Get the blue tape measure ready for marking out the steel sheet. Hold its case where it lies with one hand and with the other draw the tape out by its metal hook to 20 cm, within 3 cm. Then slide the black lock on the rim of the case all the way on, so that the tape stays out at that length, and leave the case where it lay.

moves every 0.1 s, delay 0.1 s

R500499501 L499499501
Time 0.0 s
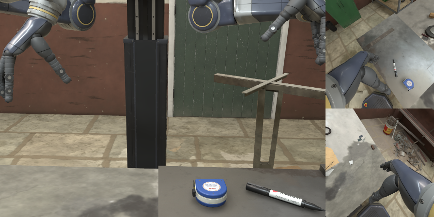C519 R436547416527596491414520454096t515488623i521606624m504606625r487607622l472604602e379502475 L565526421461589476410468528096t515512623i521394624m504394625r487393622l472396602e603506497

Lm500502500
Li498500500m500519499r500511501l500502501
R499500501 Li496500500m500544485r500542494l502524507
Li495500500m501556462r502564467l506554496
Lm502542456r503552448l507562468
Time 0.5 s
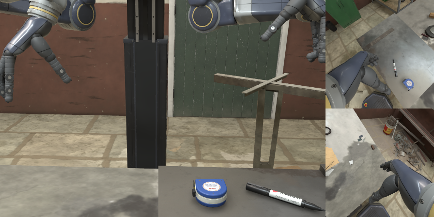C519 R435547416527596491414520454096t515488623i521606624m504606625r487607622l472604602e379502475 L565526421461589476410468528081t515512623i517394624m504438610r488436614l474422609e603506497

Li498500500m502519468r502525456l504539454
Lm501504487l502512463
Lm501501494r500500495l500499483
Lt503500500i501500500m500502496r500501496l502502496
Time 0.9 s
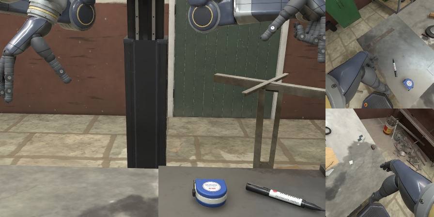C519 R435547416527596491414520454096t515488623i521606624m504606625r487607622l472604602e379502475 L565526421461589476410468528072t515512623i516395624m506456578r490461571l479461562e603506497

Lt522485500i506501501m500508499r501506500l501501493
Lt522477501i506508502m499507500l501501493
Lt518460500i504509502m499505502
Lt509458496i501508502m500503504r500503504l500500498
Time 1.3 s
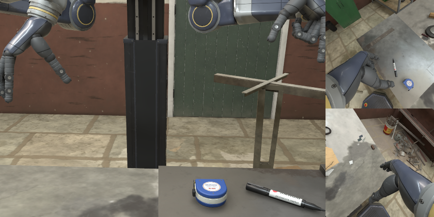C519 R435547416527596491414520454096t515488623i521606624m504606625r487607622l472604602e379502475 L565526421461589476410468528042t537490624i521402626m506464577r491467571l479462555e603506497

Lt505455488i500509501m500502505r500503504
Lt502457480i500508501m500502505r500502504
Lt498462474m500501504
Lt496469472i500505499
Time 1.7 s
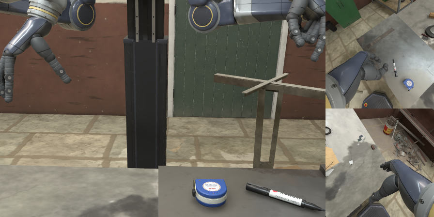C519 R435547416527596491414520454096t515488623i521606624m504606625r487607622l472604602e379502475 L565526421461589476410468528000t541435607i521411627m506466583r491469575l479462554e603506497

Li500504499
Li500504499
Li500505499
hold
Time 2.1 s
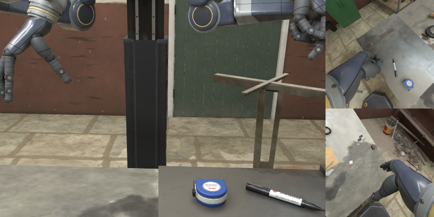C519 R435547416527596491414520454096t515488623i521606624m504606625r487607622l472604602e379502475 L565526421461589476410468528000t538417587i521418626m506466584r491469575l479462554e603506497

Lt500500499
hold
L500499502
hold
L499499502
L499499502
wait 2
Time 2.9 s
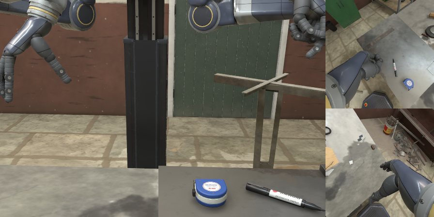C519 R435547416527596491414520454096t515488623i521606624m504606625r487607622l472604602e379502475 L565526421461589476410468528000t538417586i521419625m506466584r491469575l479462554e603506497

hold
Ri499500500m500491500r500498500
Ri497500500m500470494r500475500l501490505
Ri495500500m501447474r501445484l504460505
Ri495500500m502449453r502440459l507438484
Rm502469457r503461446l506447457
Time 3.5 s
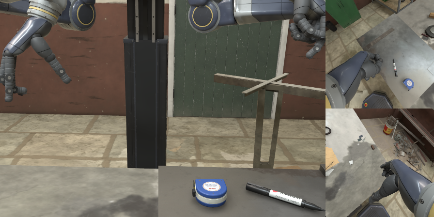C519 R435547416527596491414520454076t515488623i517605624m505553600r488553606l476564607e379502475 L565526421461589476410468528000t538417586i521419625m506466584r491469575l479462554e603506497

Rr501487461l503474456
Rr501499483l500497472
Rm500500497r500500495l500500493
Rm500500499l501500498
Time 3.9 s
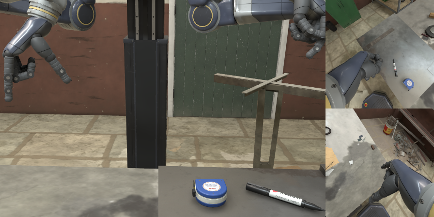C519 R435547416527596491414520454072t515488623i515605624m506544575r490540566l478538562e379502475 L565526421461589476410468528000t538417586i521419625m506466584r491469575l479462554e603506497

Rr500500499l501500498
Rl500501497
Rl500501498
R504501502499500500500t500508502i500486502 L497502500499502500500e500498501
R512503502497500500500t500512502i500483502 L492506497498506499500e501497503
R521506501494500500500t500511501i500485501 L487512495497511499500e501499503
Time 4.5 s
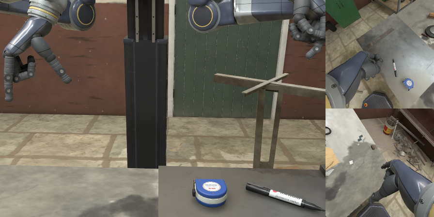C519 R437547416527596490414520454064t515491624i515598625m506544575r490540566l479539560e380502474 L564527421461589477410468530000t538417586i521419625m506466584r491469575l479462554e603505498

R528510501492500500500t500511500i500489500 L484518493496516499500
R532513501491500500500t500509500i500489500 L483522492496518499500
R533514501491500499500t500510500i500489500 L482523492496518499500
R532514501491500499500t500510500i500489500e523505484 L483524492495519499500
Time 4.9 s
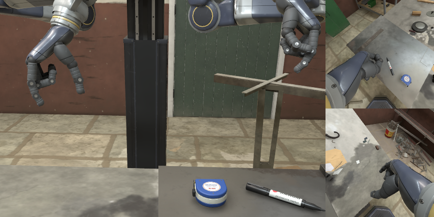C519 R449552416527594479414514451042t515505625i515581626m506544575r490540566l479539560e388505468 L557535417457589482420472552000t538417586i521419625m506466584r491469575l479462554e604512498

R531515501491500500500t500509500i500488500e524504484 L484524493495519499500e501529497
R531515501491500500500t500509500i500487500e526507484 L484525494495518498500e499528498
R531517501491500499500t500509500i500488500e528510484 L484525493495518498500e499524498
R531517501491500499500t500510500i500493500 L484525493495518499500e497522499
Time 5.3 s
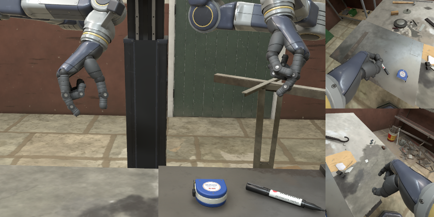C519 R464559416528590466414508450024t515516625i515567626m506544574r490540566l479539560e399508461 L550546414455589488437478575000t538417586i521419625m506466585r491469575l479462554e604523497

R530517502491500500500t500511500 L485525493495518499500e497522500
R530517502491501500500t500509500i500498500 L485525494495518499500e497522501
R530518501491501500500t501511497i502488496m500500499r500500499l500500499 L485525494495518499500
R530518501491500500500t500504499i500499499m500500499r500500501l501500500 L485525493496518499500
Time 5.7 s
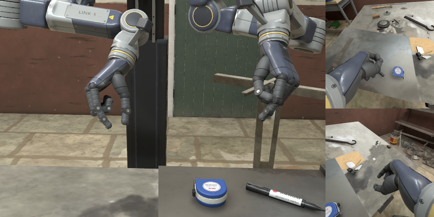C519 R477566415528584454413502450009t515528625i515561626m506544574r490540566l479539560e414513456 L543558411454589495460485590000t538417586i521419625m506466585r491469575l479462554e602533498

R530518501491500499500t500503500m500500499r500500501 L484525493496518498500
R529519501491500499500i499507502m500500501r500500501e534514496 L484525493495518498500e496510497
R529519501491500500500e536513498 L484525493495519499500e493516496
R530518501491500500500e536515500 L484525493495518499500e490520493
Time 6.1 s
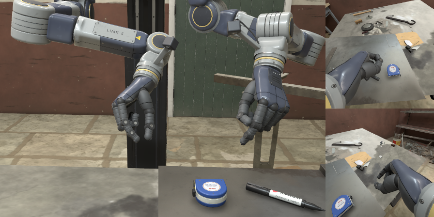C519 R491575415528577443413495450005t516532624i516561625m506544574r490540566l479539560e429520454 L537569407456590502487491599000t538417586i521419625m506466585r491469575l479462554e599540496

R530518501491500499500e535523503 L483525493495518499500
R528517501492500499500e528527505 L484522494496517499500
R524514501493500499500e524528507 L485518494496515499500
R518510501494500500500e517523507 L487514495497512499500
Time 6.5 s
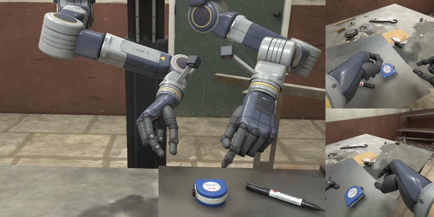C519 R504582415529570434413490451005t516533625i516561626m506544575r490540566l479539560e442530456 L530580404459591508513497599000t538417586i521419625m506466585r491469575l479462554e595546492

R512507501496500500500e513517506 L490509497498508499500
R507504501497500500500e507510504 L494505499498504499500
hold
hold
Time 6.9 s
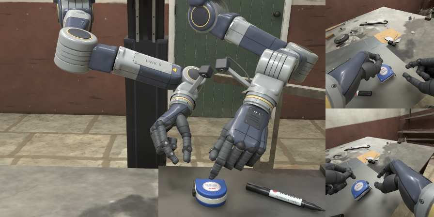C519 R509585415528566430413487452005t516533625i516561626m506544575r490540566l479539560e446535458 L527584402461592510524500597000t538417586i521419625m506466585r491469575l479462554e593547490

R499500501 L499499501500500500500
L499499501
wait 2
R499499502
R499498502
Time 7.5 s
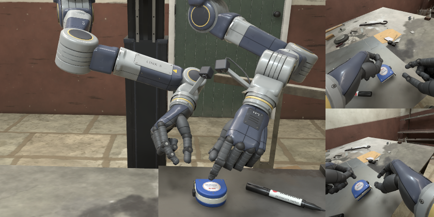C519 R509585415528566430413487452005t516533625i516561626m506544575r490540566l479539560e446535458 L527584402461591510524500597000t538417586i521419625m506466585r491469575l479462554e593547490

R498498502
hold
hold
hold
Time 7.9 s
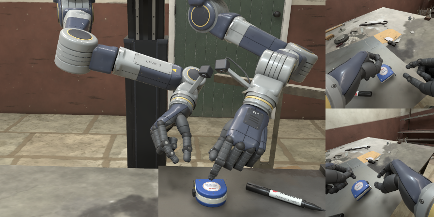C519 R509585415528566430413487452005t516533625i516561626m506544575r490540566l479539560e446535458 L527584402461591510524500597000t538417586i521419625m506466585r491469575l479462554e593547490

R502502499 L491502500
R505504497e504509503 L482506500
R506505497e504512504 L479511499
R506505497e505509504 L481514499
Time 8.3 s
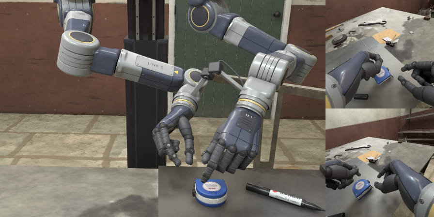C519 R511586414528566430413487452005t516533625i516561626m506544575r490540566l479539560e447538459 L521587402461591510524500597000t538417586i521419625m506466585r491469575l479462554e591548487

R506505497e506510505 L486516500
R506505497e505510505 L492516501
R506506497e506510505 L496514502
R506505496e506507504 L499511501
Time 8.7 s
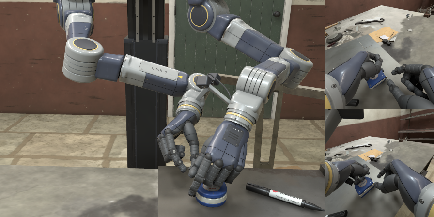C519 R514589412528566430413487452005t516533625i516561626m506544575r490540566l479539560e450542461 L517594402461591510524500597000t538417586i521419625m506466585r491469575l479462554e589551487

R504508496e504510505 L500510501
R502509496e503510505 L499509501
R500510497e502510505 L499508501m500500501
R500509497e501509504 L499509502m500500503
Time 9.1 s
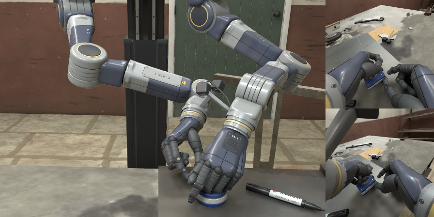C519 R515593410528566430413487452005t516533625i516561626m506544575r490540566l479539560e451546463 L517596401461591509524501597000t538417586i521419625m506467582r491470574l479462554e588553487

R500507498e500509504 L500509502501501500500m500500506r501500502
R500504499e500507503 L500509503m499499508r501499504
Re500504502 Lm499498509r500498506
Lm499496511r499498506
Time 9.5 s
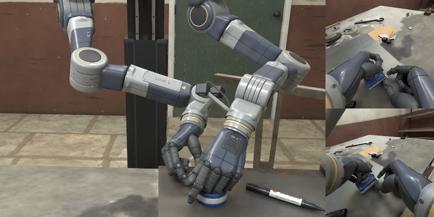C519 R515595409528566430413487452005t516533625i516561626m506544575r490540566l479539560e451549465 L517596401461592508525502597000t538417586i521419625m505469583r492470575l479462554e588553487

Lm500494511r499497506
Lm500493510r499497505
Lm500492509r499497503
Lm500492508r499498502
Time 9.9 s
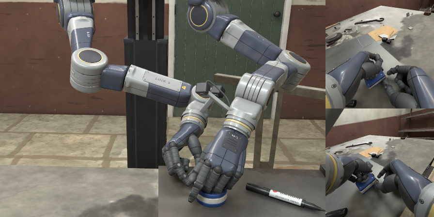C519 R516595409528566430413487452005t516533625i516561626m506544575r490540566l479539560e451549465 L518596401461592508524502597000t538417586i521419625m506467585r491468577l479462554e588553487

R499500499 Lm500493507r499499500
R499501498 Lm500494507r499501499
Lm500495507r500503499
Lm500497508r501504500
Lm499498508r503503501
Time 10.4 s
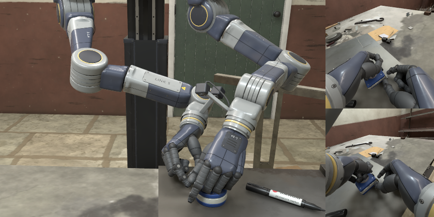C519 R515596409528566430413487452005t516533625i516561626m506544575r490540566l479539560e451549465 L517596401461592508525502597000t538417586i521419625m506466583r490470574l479462554e588553487

Lm498499507r503501502
Rt499506500i500495500 Lm498499507r502498502
Lr500495502
Rt500506500i501494500 Lm500498508r498493502
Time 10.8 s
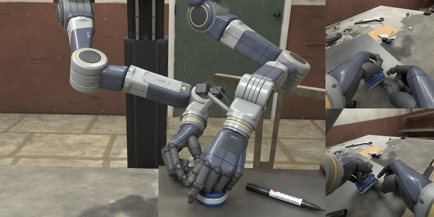C519 R515596409528566430413487452001t515535625i516559626m506544575r490540566l479539560e451549465 L517596401461592508525502597000t538417586i521419625m505468583r493471575l479462554e588553487

Rt500505500i501494500 Lm501498509r496493502
Rt500501500i501494500 Lm501497509
Rt500503499i500497499m500500499 Lm501496509r497499503
Rt501507497i501494497m500500498r500500498l500500499 Lm501496508r498503503
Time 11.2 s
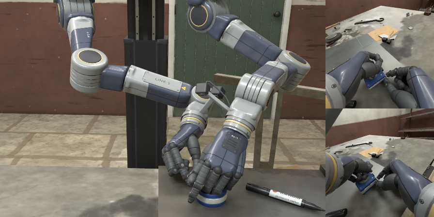C519 R515595409528566430413487452000t515538625i516554626m506544575r490540566l479539560e451549465 L517596401461592508525502597000t538417586i521419625m506468585r489465575l479462554e588553487

Rt501512496i501491496m500500497r500500497l500500497 Lm501495507r499506500
Ri501493496m500500497 Lm500495506r502507498
Rt501512496m500500497r500500497l501500497 Lm498494506r505507497
Rm500500497r500500497l501500497 Lm497495506r505505498
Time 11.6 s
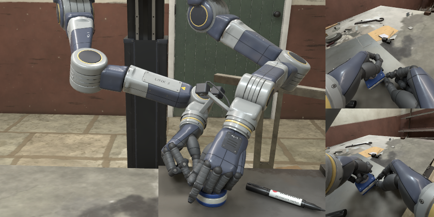C519 R515595409528566430413487452000t515539625i516553626m506544571r490540564l479539557e451549465 L517596401461592509525501597000t538417586i521419625m508467583r489472574l479462554e588553487

Rm500500497 Lm497495508r504500501
R499499500t500509497m500500497r500500497l500500498 Lm497496510r500496502
Rm500500497r500500497l500500498 Lm499496510r498495502
Lm500497510r497495502
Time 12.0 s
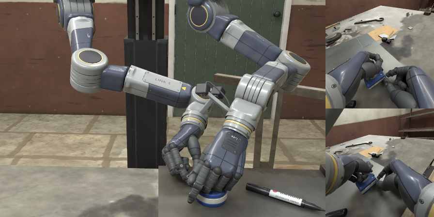C519 R516596409528566430413487452000t515540624i516554625m506544568r490540560l479539554e451549465 L517596401461592509525501597000t538417586i521419625m503466583r493472574l479462554e588553487

R499498500m500500497r500501498l500501498 Lm503497509r497496502
Lm503498509
Lm503498508r499499502
Rm500501498r499501499l500501499 Lm502498508r501500503
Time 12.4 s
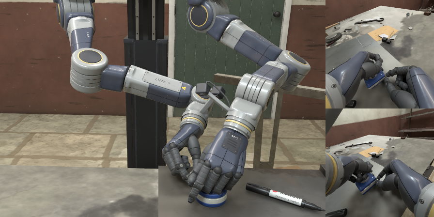C519 R516595409528566430413487452000t515539624i516554625m506544565r491541558l479540552e451549465 L518596401461592508525502597000t538417586i521419625m506467584r490468575l479462554e588553487

Lm501498507r502501504
Lm499498506r503502504
R496499501t501510497m500500499r500501499l500501499 Lm496497505r502502504
R492499501e491506500 Lm496496504r501502503
R487499500e485511501 Lm497495504r499500501
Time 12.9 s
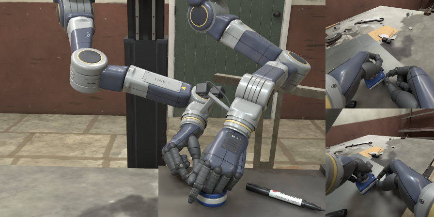C519 R515595409528566430413487452000t515539624i516553625m506545563r490542557l478541551e449550465 L517596401461592509525501597000t538417586i521419625m506468585r493471577l479462554e588553487

R481499500e479514502 Lm498495504r497498500
R473499500t500509497i501494498r500501499e470518504 Lm499495505r496496499
R465499501t500506498i500497499m500500501r500501500l500500501e462523508 Lm501496507r496494500
R457499501t500505498m500499502r500500502l501499502e456528515 Lm503498509r497494502
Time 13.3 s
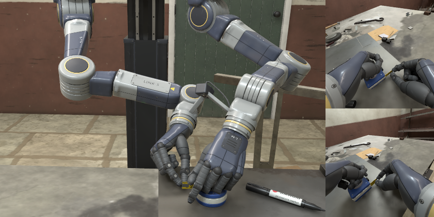C519 R505595409528566430413487452000t515539625i516554625m506545563r490543556l478542551e437558466 L517596401461592509525501597000t538417586i521419625m503466582r490469574l479462554e588553487

R453500501m500499503r500499503l501499503e454530521 Lm503499508r500496504
R451500501m500499503r500499503e454522520 Lm503500507r503499507
R452500501e455512517 Lr504502505
R455499501e458506516 Lm501500506r504504502
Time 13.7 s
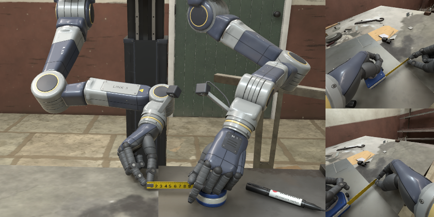C519 R485595409529566430413487452000t515539624i516554625m506544566r490542559l479541553e417567474 L518596401461592508524502597000t538417586i521419625m508467585r490467575l479462554e588553487

R460500501e463503515 Lm498500505r504505500
R467500501e471501513 Lm496499504r503505500
R474500501e478500511 Lm496497503r500504500
R482500501e485500508 L500509504m497495503r496501501
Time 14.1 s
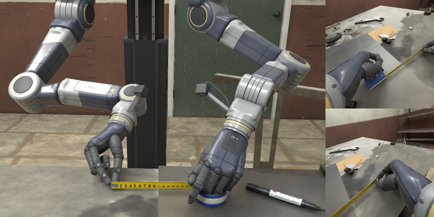C519 R469595409529566430413487452000t515539624i516554625m506544567r490542560l479541554e403568480 L517596401461592509525501597000t538417586i521419625m506469584r495472575l479462554e588553487

R489500501e491500505 Lm498493504r495496501
R495500501 Lm500493506r495493503
R498500500 Lm502494508r496492503
Lm503496510r499492503
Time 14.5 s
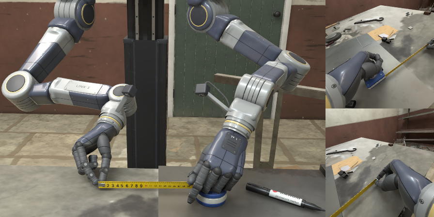C519 R465595409528566430413487452000t515539624i516554625m506544567r490542560l479541554e401568482 L517596401461592509525501597000t538417586i521419625m503465582r489470573l479462554e588553487

Lm503498508r501494505
Lm503500506r503497508
Lm502502505r503501505
Lm500503503r504504502
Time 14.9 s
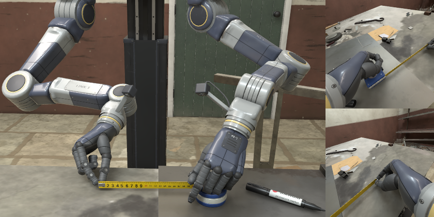C519 R465595409528566430413487452000t515539624i516554625m506544567r490542560l479541554e401568482 L518596401461592508524502597000t538417586i521419625m508466585r490465575l479462554e588553487

Lm497503502r505505499
Lr503506498
Lm496499502r500506499
Lm497496502r496504500
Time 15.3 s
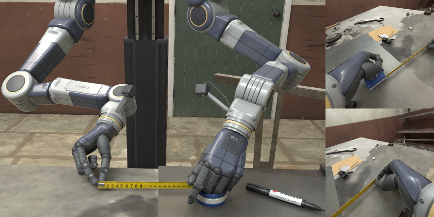C519 R465595409528566430413487452000t515539624i516554625m506544567r490542560l479541554e401568482 L517596400461592508525502597000t538417586i521419625m506470584r495472574l479462554e588553487

Lm497493503r495500502
R500500500 Li500512500m500492504r495494503
Li501512501m502492506r496492503
Li501514499m503494510r499492503
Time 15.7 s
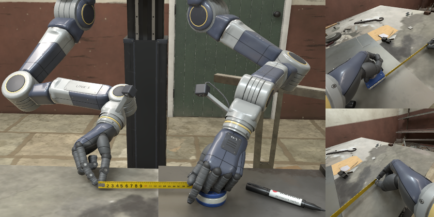C519 R465595409528566430413487452000t515539624i516554625m506544567r490542560l479541554e401568482 L517597401461592509525501597000t538417587i521425626m503465581r489472573l479462554e588553487

Li500515498m502496510r501493504
Li500516496m502499508r503494507
R499500500 Li500516495m502501506r503498509
Li499517494m501503504r503500506
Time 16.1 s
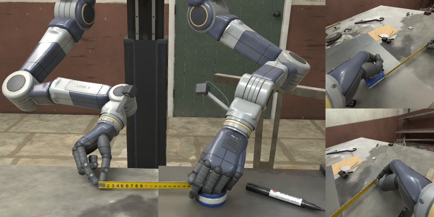C519 R465595409528566430413487452000t515539624i516554625m506544567r490542560l479541554e401568482 L518596401461592508524502597000t538418587i522438624m507465584r490465574l479462554e588553487

Li499515494m499504503r503503503
Rt499506498m500500501l500499501 Lm497503502r502504501
Rt499507498i501496499 Lm496501502r499505500
Rt499508498m500500499r500500499l500500499 Lm496498502r497505501
